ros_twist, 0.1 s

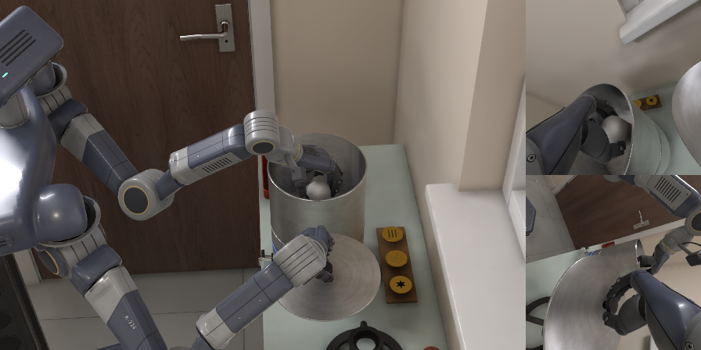R 527 -304 302, 50 2 -87, -4 100 0, 24, tips 15 27 124, 24 64 125, 6 66 124, -10 43 56, -22 41 51. L 589 -102 294, 0 1 -100, -99 -13 0, 40, tips 16 -20 124, 23 -75 125, 6 -74 125, -10 -40 63, -21 -40 57. Base. Camera 161 -1295 1569, 18 70 -69, 95 -30 -5

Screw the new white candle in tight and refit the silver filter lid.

right_twist: {linear: {x: 0.000, y: 0.000, z: 0.000}, angular: {x: 0.00, y: 0.00, z: 0.00}}
right_gripper: {position: 0.009}
right_thumb: {thumb_x: 0.000, thumb_y: 0.000, thumb_z: 0.000}
right_index: {index_x: 0.000, index_y: 0.000, index_z: 0.000}
right_middle: {middle_x: 0.000, middle_y: 0.000, middle_z: 0.000}
right_ring: {ring_x: 0.000, ring_y: 0.000, ring_z: 0.000}
right_little: {little_x: 0.000, little_y: 0.000, little_z: 0.000}
left_twist: {linear: {x: -0.002, y: 0.000, z: 0.006}, angular: {x: 0.00, y: 0.09, z: -1.66}}
left_gripper: {position: 0.025}
left_thumb: {thumb_x: -0.004, thumb_y: -0.041, thumb_z: -0.014}
left_index: {index_x: -0.003, index_y: 0.055, index_z: -0.012}
left_middle: {middle_x: 0.003, middle_y: 0.047, middle_z: -0.016}
left_ring: {ring_x: 0.001, ring_y: 0.004, ring_z: -0.009}
left_little: {little_x: 0.008, little_y: -0.011, little_z: -0.014}
cmd_vel: {linear: {x: 0.000, y: 0.000}, angular: {z: 0.00}}
